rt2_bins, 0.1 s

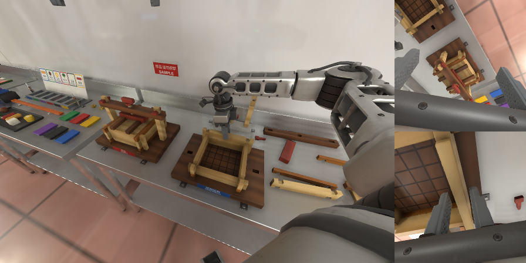R 435 -318 110, -17 -17 -97, 71 -71 0, 28. L 402 -38 504, 0 0 -100, 0 100 0, 110. Base. Head -25 42. Camera 116 -35 489, 67 -32 -67, -42 -91 0

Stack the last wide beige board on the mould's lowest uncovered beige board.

0 127 128 134 129 128 129 189 128 128 128 128 128 128 0 128 128 128 128 128
